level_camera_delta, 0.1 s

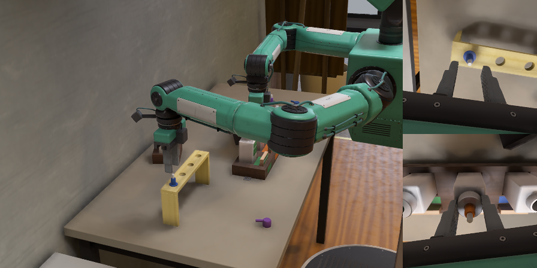R 171 735 1646, 0 100 0, 21 0 98, 35. L -101 687 1267, 0 100 0, 37 0 93, 35. Base. Camera 867, -1 43 91, 100 3 0

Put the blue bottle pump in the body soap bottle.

R500500500500541500491 L501522499500500500500 B500500500
